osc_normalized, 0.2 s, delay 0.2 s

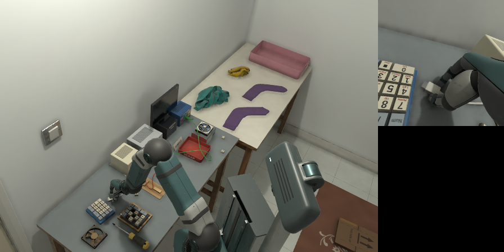R 330 -451 15, 26 5 -97, 15 -99 -2, 7, tips 15 30 124, 16 62 125, 7 43 69. Base. Camera 396 516 1388, -29 -68 -68, -95 30 10

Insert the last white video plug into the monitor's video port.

[-0.011, -0.005, -0.003, -0.006, -0.148, -0.149, 1.00, 0.000, 0.000, 0.000, 0.000, 0.000, 0.000, 0.000, 0.000, 0.000, 0.000, 0.000, 0.000]
